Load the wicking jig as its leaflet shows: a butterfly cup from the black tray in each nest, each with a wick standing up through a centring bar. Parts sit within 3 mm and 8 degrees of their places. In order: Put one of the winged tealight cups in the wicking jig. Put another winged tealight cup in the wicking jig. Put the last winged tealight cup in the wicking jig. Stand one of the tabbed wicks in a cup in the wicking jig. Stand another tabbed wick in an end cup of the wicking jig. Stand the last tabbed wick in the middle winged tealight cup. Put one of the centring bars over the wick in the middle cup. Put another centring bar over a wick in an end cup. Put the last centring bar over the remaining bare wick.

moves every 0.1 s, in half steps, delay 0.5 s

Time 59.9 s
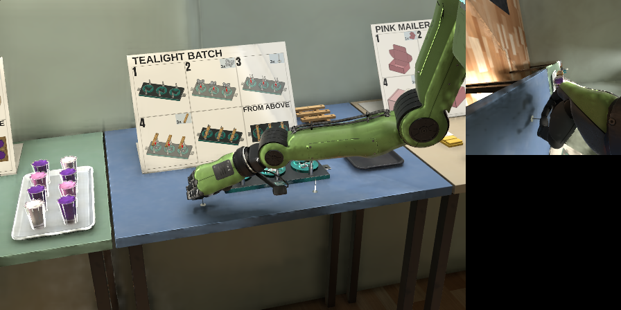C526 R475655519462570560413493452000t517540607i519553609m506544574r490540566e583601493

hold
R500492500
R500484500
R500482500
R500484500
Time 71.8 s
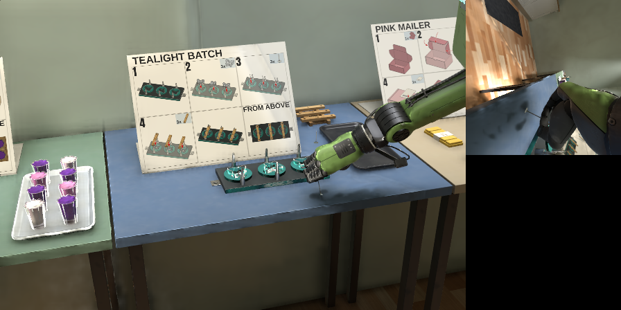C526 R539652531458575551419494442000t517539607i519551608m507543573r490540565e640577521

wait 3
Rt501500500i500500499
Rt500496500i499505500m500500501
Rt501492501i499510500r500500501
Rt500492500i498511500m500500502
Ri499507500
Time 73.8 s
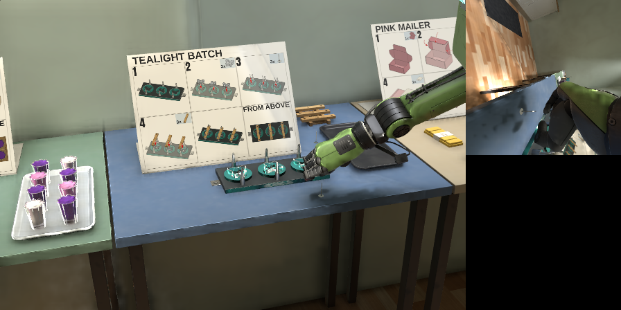C526 R540649529459577549419494442008t517530607i518563608m507543575r490540566e641575523

hold
hold
hold
hold
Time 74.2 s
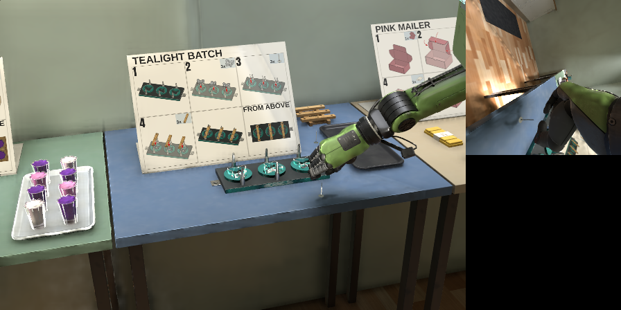C526 R542648525463580548417494444008t517530607i518563608m507543575r490540566e643574523

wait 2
R501512502500502500500
R503524501501502502500
R502526499502502503500
R501524497
R499518498
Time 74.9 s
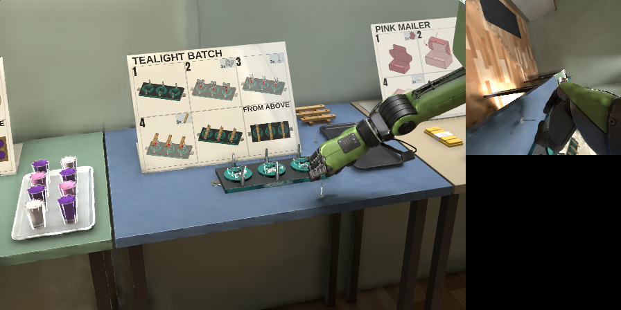C526 R542649525462579548417494444008t517530607i518563608m507543575r490540566e643575521

R500512500501500502500
R500506500
R500502500
hold
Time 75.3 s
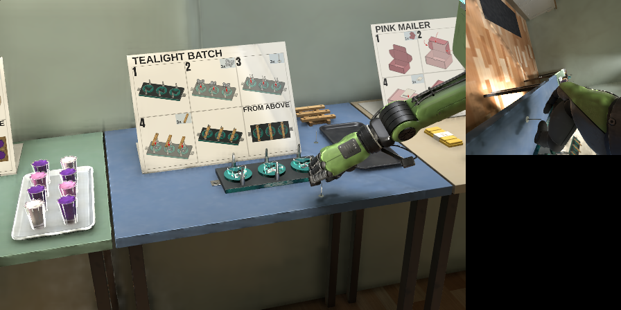C526 R542653526461578549417493445008t517530607i518563608m507543575r490540566e642578517

hold
Rt500505500i500495500
hold
Ri500495500
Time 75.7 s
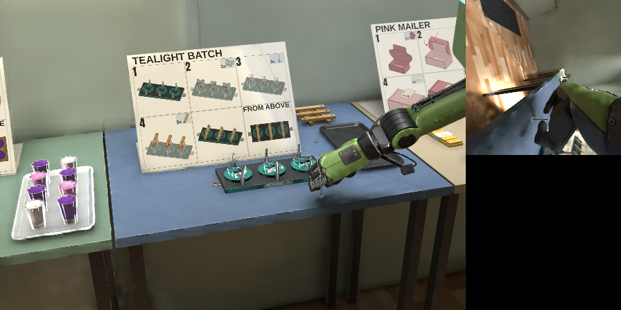C526 R542655526461578550417493445008t517530607i518563608m507543575r490540566e642579515

Rt500502500i500495500
Ri501495500
Rt500502500i501495500
Rt500502500i500495500
Rt500503500i500497500
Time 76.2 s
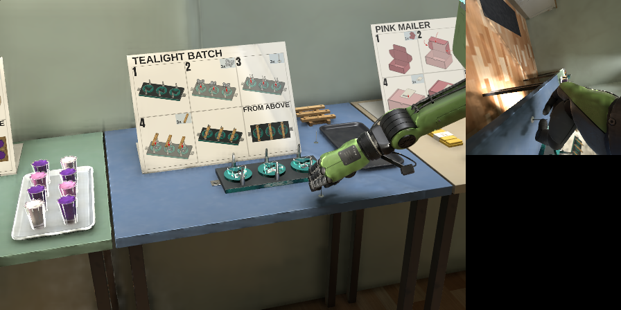C526 R542655526461578550417493445002t517534607i518559608m507543575r490540566e642579515

Rt500504500
Rt500505500
Rt500500499i500499499
Rt500500499m500500499
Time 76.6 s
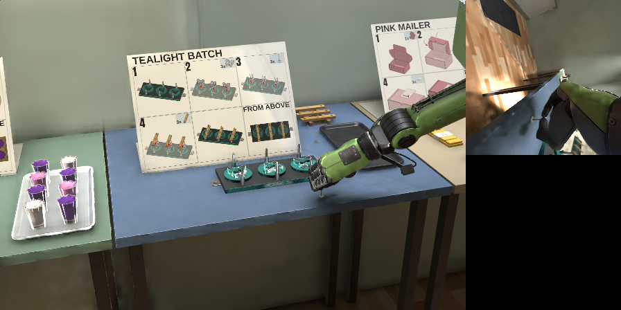C526 R542655526461578550417493445000t517537607i519553608m507543575r490540566e642579515

Ri501497499m500500498r500500499
Ri500498499
hold
hold
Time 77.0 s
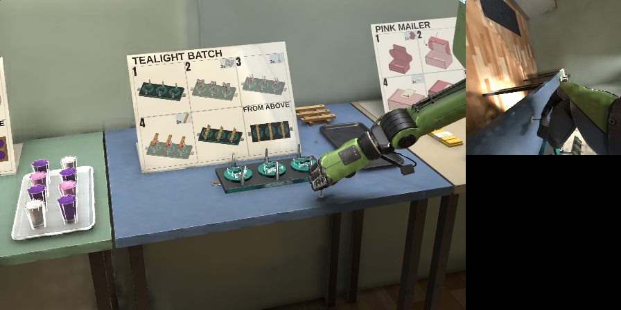C526 R542655526461578550417493445000t517539607i519552609m507543575r490540566e642579515

R500492500499500498500
R500484500
R500480500
R500484500499498498500
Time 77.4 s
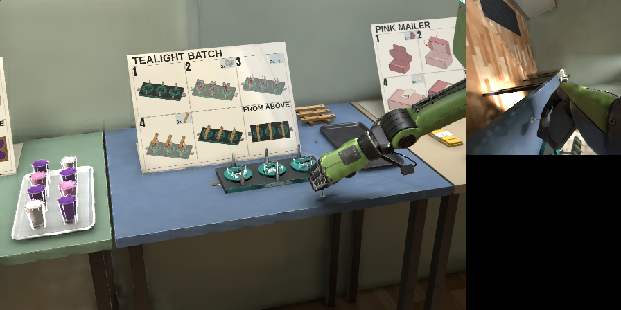C526 R542655526461578550417493445000t517538607i519551608m507543573r490540565e642579515

R500490500
R500496500
hold
hold
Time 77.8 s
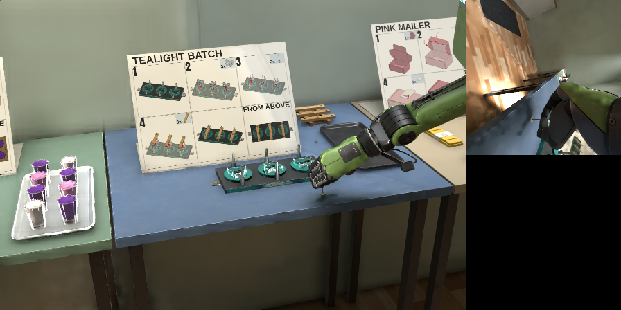C526 R542653526461578549417493445000t517538607i519551608m507543573r490540565e642578517

hold
hold
hold
R500492500
R500482500500496500500
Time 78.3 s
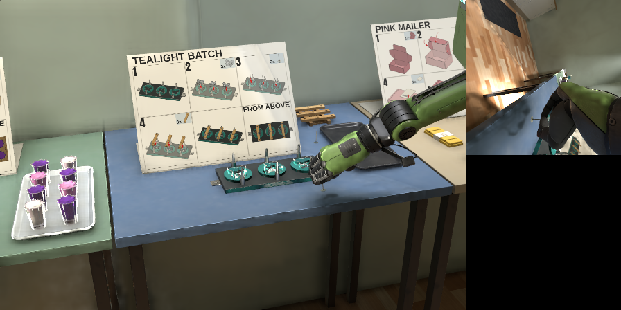C526 R542652526462579548417493445000t517538607i519551608m507543573r490540565e643577519

R500474504499490503500
R501468506500484504500
R500460512503478505500
R497458515505472504500
R493458525505468501500
R488462535508468498500
R484470556509468495500
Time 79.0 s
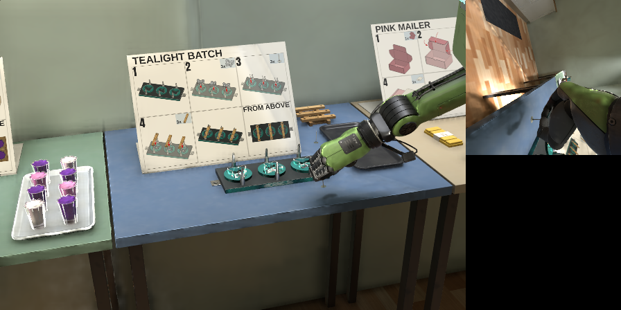C526 R542648526458578546420492441000t517538607i519551608m507543573r490540565e643572525

R480478574508472493500
R480492588504488495500
R482506592502508499500
R487518577499522505500
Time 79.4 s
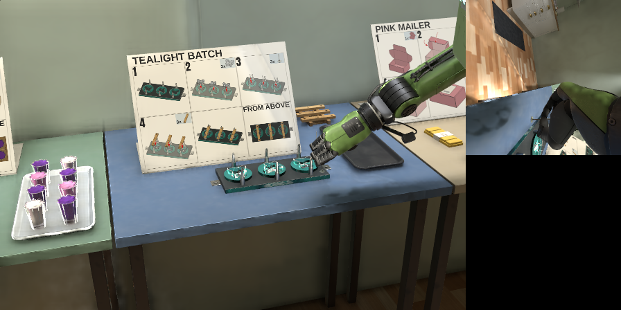C526 R541639530448576539434493426000t517538607i519551608m507543573r490540565e637557542

R490526554496530509500
R495532531495530507500
R498532517494526506500
R501532509496520505500
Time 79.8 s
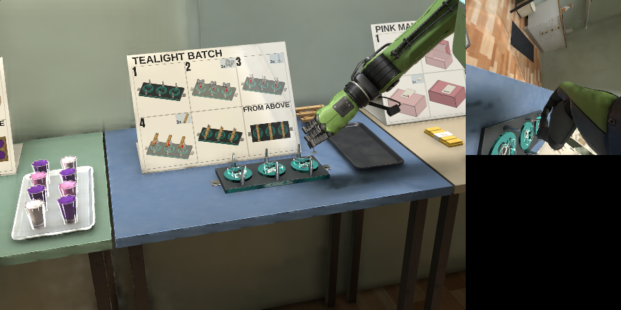C526 R537636545446576535444499417000t517538607i519551608m507543573r490540565e626547554

R499530503499514505500
R500524500501508506500
R502518499501504506500
R499510498
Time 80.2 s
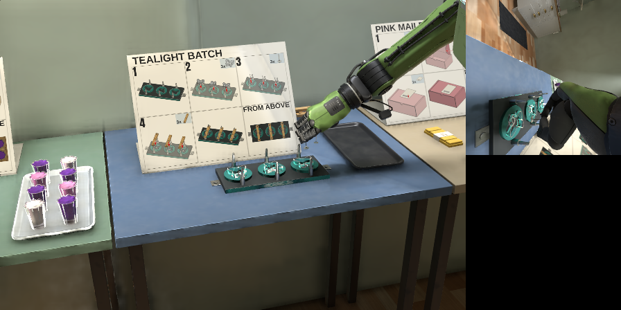C526 R536641556450575543430493429000t517538607i519551608m507543573r490540565e629557547

R499504498
hold
hold
hold
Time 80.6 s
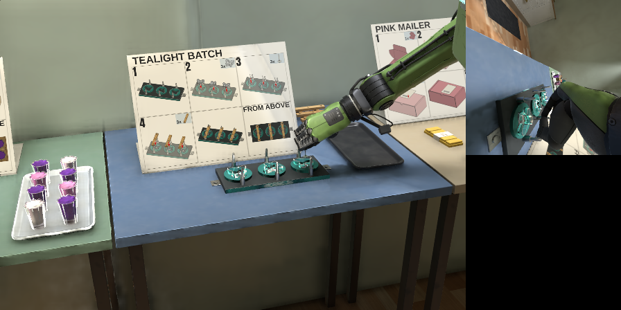C526 R536646557451574546424490436000t517538607i519551608m507543573r490540565e631563542

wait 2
R500500500501498502500
R500502500505496504500
R502508499506496506500
R502512499504498507500
R499512498502502503500
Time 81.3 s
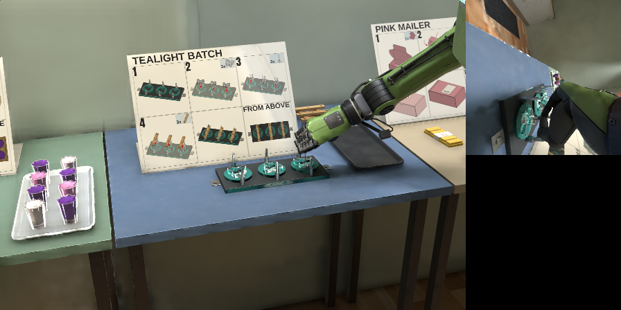C526 R536647557450573547424489436000t517538607i519551608m507543573r490540565e631565541

R499512498501504502500
R500512500500504500500
R500510500500504500500
R500508500500504500500
